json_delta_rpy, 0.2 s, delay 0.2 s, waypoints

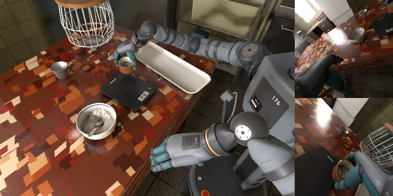R 510 -417 845, 1 0 -100, 86 -51 0, 69, tips 16 4 126, 21 88 126, 4 88 125, -13 86 122, -26 84 111. L 429 111 942, 0 0 -100, -94 34 0, 96, tips 15 12 123, 21 -106 124, 4 -106 125, -13 -107 122, -28 -104 102. Camera 551 318 1443, -13 -65 -75, -98 19 0

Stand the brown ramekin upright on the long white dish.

{"right": {"position": {"x": -65.3, "y": -55.8, "z": 1.5}, "rotation": {"roll": 0.0, "pitch": -0.1, "yaw": -10.4}, "grip": 0.57, "thumb": {"thumb_x": 0.0, "thumb_y": 10.4, "thumb_z": 0.3}, "index": {"index_x": 0.0, "index_y": -5.7, "index_z": 0.3}, "middle": {"middle_x": 0.1, "middle_y": -6.0, "middle_z": -0.9}, "ring": {"ring_x": 0.2, "ring_y": -2.2, "ring_z": -0.1}, "little": {"little_x": -0.9, "little_y": 3.5, "little_z": -1.6}}, "left": {"position": {"x": -0.1, "y": 0.1, "z": 0.1}}}
